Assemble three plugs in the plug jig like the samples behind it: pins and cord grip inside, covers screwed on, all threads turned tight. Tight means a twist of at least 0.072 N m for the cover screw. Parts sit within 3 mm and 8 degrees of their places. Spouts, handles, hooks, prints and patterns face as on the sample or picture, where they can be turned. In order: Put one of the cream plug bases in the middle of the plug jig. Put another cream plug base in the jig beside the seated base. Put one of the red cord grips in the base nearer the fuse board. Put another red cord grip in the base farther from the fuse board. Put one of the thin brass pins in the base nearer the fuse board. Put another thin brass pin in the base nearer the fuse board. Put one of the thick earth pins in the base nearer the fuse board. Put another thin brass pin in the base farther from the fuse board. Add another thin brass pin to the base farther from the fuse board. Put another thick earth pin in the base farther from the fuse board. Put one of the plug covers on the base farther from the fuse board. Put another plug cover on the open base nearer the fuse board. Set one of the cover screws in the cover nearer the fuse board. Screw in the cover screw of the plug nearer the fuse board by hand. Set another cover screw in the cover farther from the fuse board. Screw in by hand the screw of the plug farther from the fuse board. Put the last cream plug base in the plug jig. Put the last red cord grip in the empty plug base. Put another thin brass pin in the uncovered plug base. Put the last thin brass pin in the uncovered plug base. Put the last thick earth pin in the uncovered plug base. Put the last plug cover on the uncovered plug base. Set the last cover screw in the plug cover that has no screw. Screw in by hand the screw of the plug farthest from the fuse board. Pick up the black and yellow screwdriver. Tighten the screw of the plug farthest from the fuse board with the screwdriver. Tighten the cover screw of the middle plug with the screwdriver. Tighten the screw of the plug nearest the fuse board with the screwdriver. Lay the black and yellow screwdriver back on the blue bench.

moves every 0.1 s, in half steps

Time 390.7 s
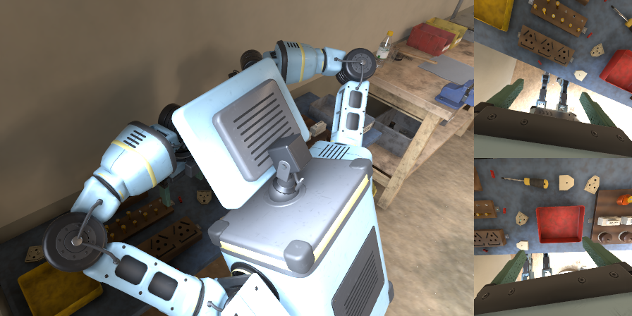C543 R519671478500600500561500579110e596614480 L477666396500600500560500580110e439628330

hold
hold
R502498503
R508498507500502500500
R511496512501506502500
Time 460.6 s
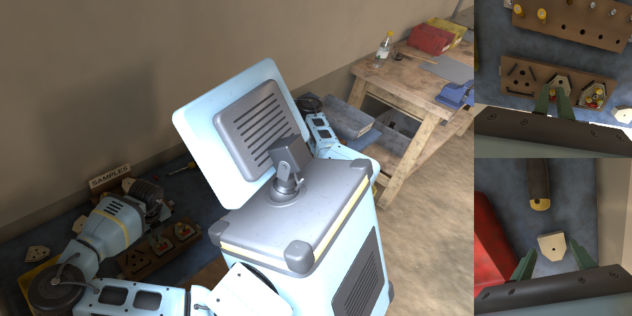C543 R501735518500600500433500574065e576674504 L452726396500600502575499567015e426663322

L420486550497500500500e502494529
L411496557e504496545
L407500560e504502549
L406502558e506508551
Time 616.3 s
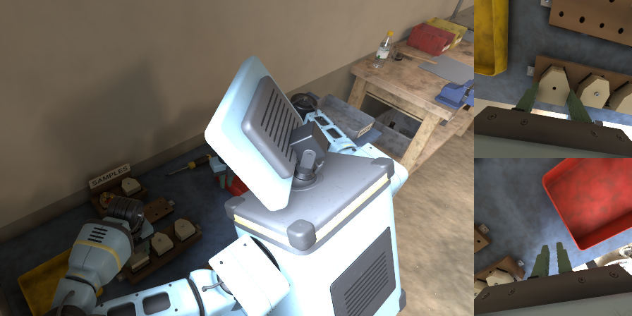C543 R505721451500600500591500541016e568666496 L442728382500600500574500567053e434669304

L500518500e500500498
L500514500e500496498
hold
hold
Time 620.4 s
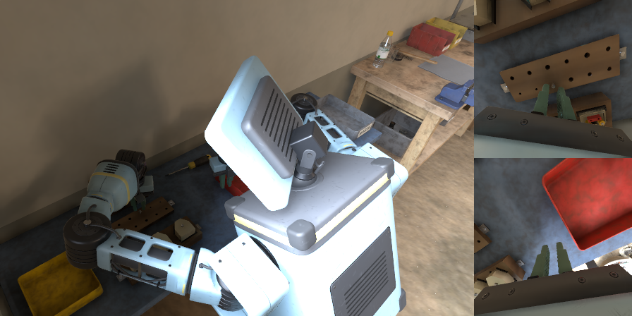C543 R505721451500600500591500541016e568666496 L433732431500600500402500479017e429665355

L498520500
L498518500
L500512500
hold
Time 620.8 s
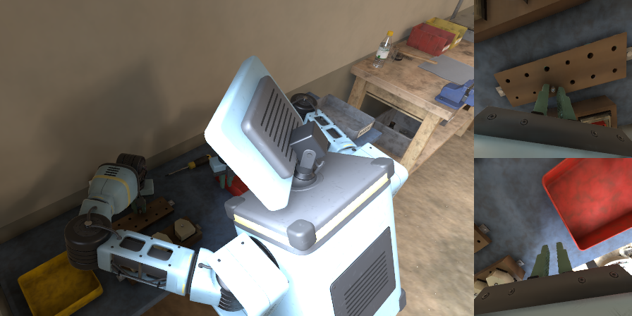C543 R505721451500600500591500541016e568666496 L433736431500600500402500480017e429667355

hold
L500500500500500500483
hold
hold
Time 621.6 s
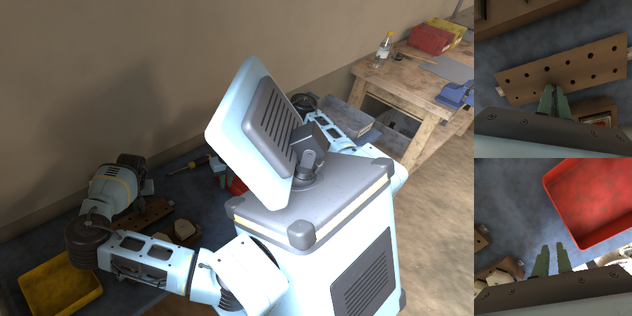C543 R505721451500600500591500541016e568666496 L433736431500600499402500480007e429667355

L500470498
L502446491
L504430476e498462469
L509434448
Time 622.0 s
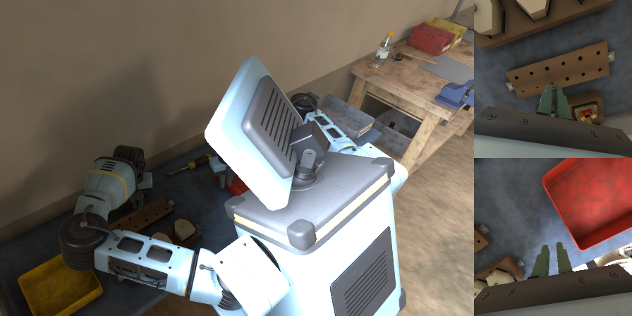C543 R505721451500600500591500541016e568666496 L433726429500600500402500480007e429662352

L514452416500500500500
L517474399
L518488392
L518496392
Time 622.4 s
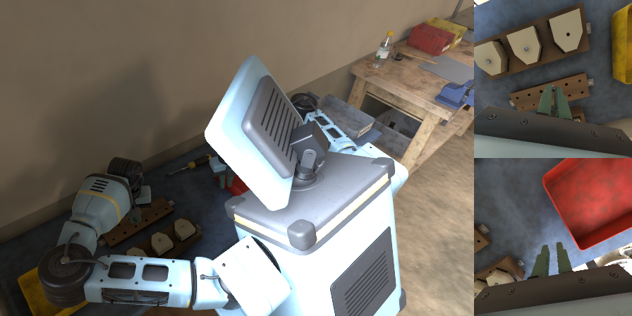C543 R505721451500600500591500541016e568666496 L437718406500600500402500479007e428660331

L518498394
L516498401
L515502412
L510510442
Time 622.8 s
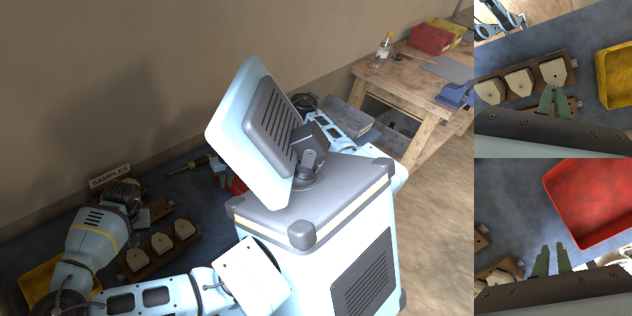C543 R505721451500600500591500541016e568666496 L440718386500600500402500479007e432664310

L505516470
L501512489
hold
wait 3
L498506500
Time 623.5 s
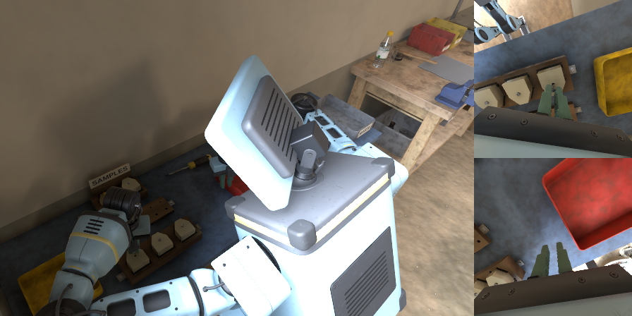C543 R505721451500600500591500541016e568666496 L440720383500600500402500479007e433665306

L498512500
L500516500
L500516500
L500516500
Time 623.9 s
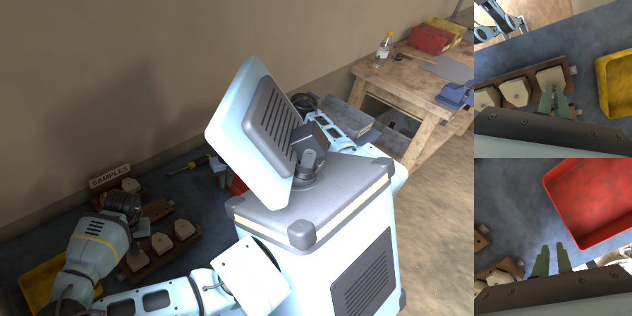C543 R505721451500600500591500541016e568666496 L440723384500600500402500479007e433666306

Re500498500 L500516500e500496500
L500514500
L500510500
hold
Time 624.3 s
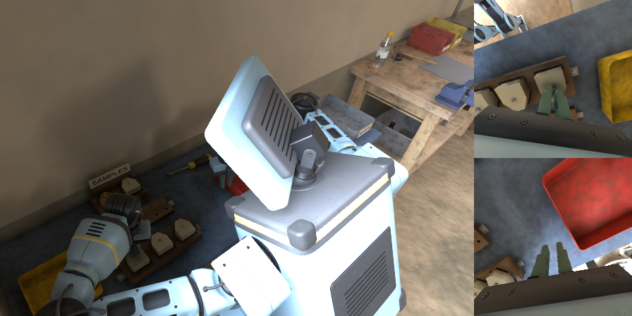C543 R505721451500600500591500541016e568666496 L440726384500600500402500479007e433666306

L500502500
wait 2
L500502500500546500500
L500500500500592500500
L500500500500608500500
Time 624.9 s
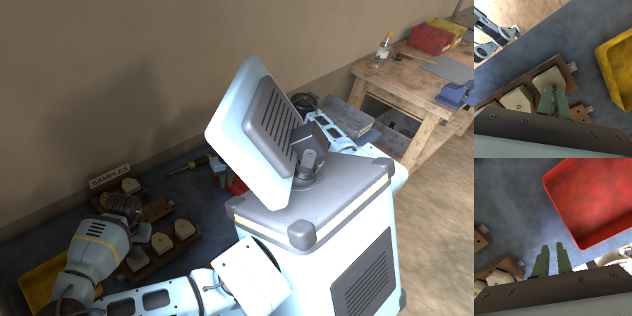C543 R505721451500600500591500541016e568666496 L440726384500600500401500512007e433666306

L500500500501610498500
L500500500501610498500e500496498
L500500500500610500500
L500500500500610500500
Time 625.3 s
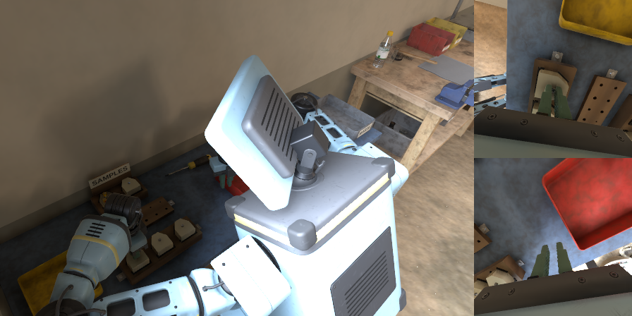C543 R505721451500600500591500541016e568666496 L440726384500600500442500581007e433666306

L500500500500610500500
L500500500500610500500e500498498
Re500508502 L500500500500610500500
L500500500500610498500e498498500
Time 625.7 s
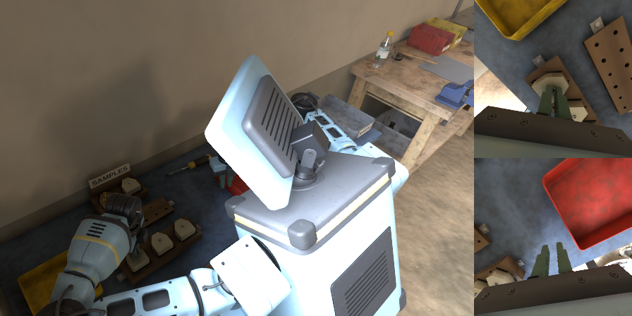C543 R505721451500600500591500541016e568666496 L440726384499600500520500598007e433667306

L500500500500610498500
L498500500502610500500
L500500500500610500500
L500500500500610500500e499498502
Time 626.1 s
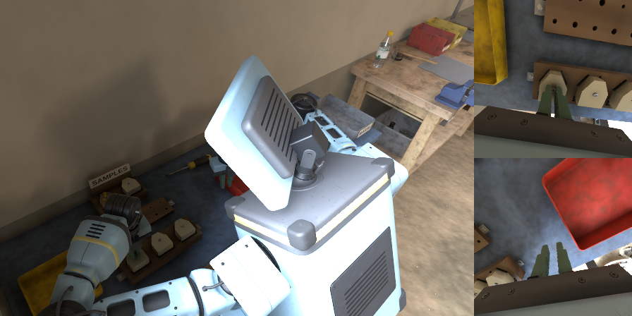C543 R505721451500600500591500541016e568666496 L440726383500600500585500552007e433667306

L500500502500604500510
L500500500500566500508
hold
L500500500
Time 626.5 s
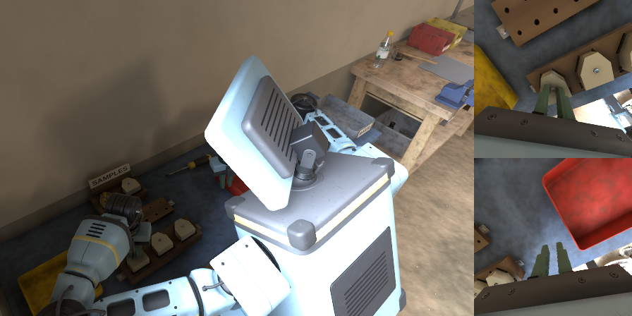C543 R505721451500600500591500541016e568666496 L440726384500600500600500505015e433667306

L500500500500492500500
L500500500500454500500
L500500500500412500500e498496500
L500500500500394500500
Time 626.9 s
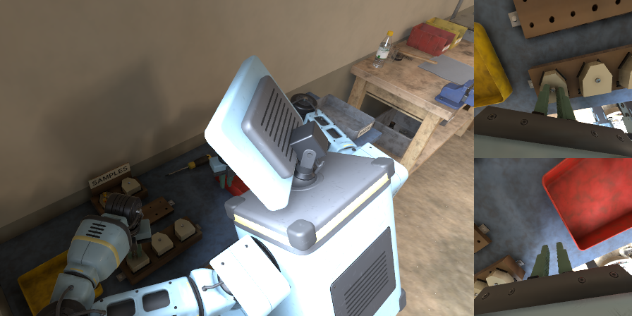C543 R505721451500600500591500541016e568666496 L440726384500600500596500528015e433667306

L500500500500390500500
L500500500500390500500e498498500
L500500500500388500500
L500500500500388500500
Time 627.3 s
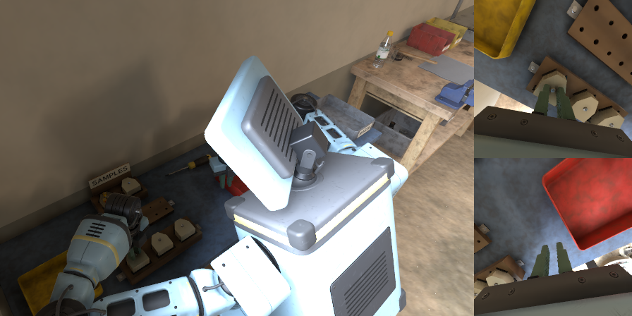C543 R505721451500600500591500541016e568666496 L440726384500600500545500589015e433666306

L500500500500390500500
L500500500500390500500e498496500
L500500500500390500500
L500500500498390500500
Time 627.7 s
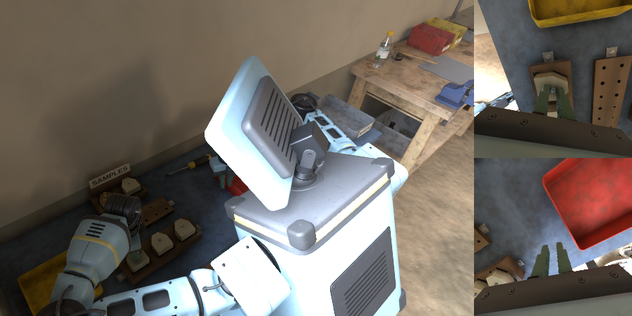C543 R505721451500600500591500541016e568666496 L440726384500600500455500589015e433666306

L500500500498390500500
L500500500500390502500e498496499
L500500500500388502500
L500500500500388500500
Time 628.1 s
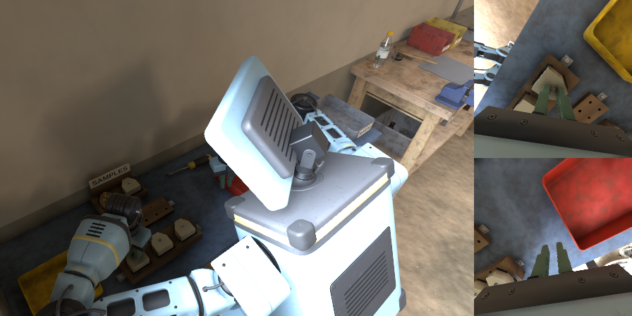C543 R505721451500600500591500541016e568666496 L440726384500600500404500527015e433666306

L500502500500390500500
L500500500500390500500e498498500
L500500500500390500500
L500500500500390500500
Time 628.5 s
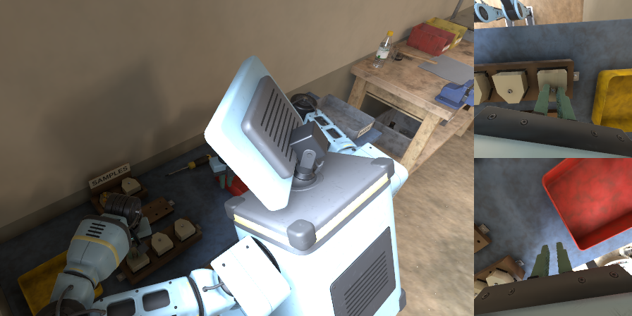C543 R505721451500600500591500541016e568666496 L440726384500600500415500448015e433666306

L500500498498390500500e498498500
L500500500498388500500
L500500500500388500500
L500500500500390500500e498498500
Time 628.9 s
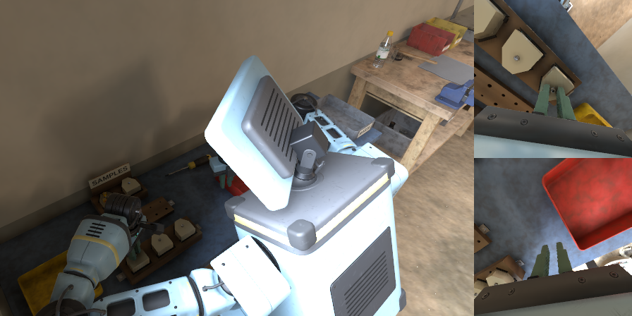C543 R505721451500600500591500541016e568666496 L440726384500600500481500402015e433667306

L500500500500390500500
L500500500498390500500
L500500500498390500500e499498502
L500500500500390502500
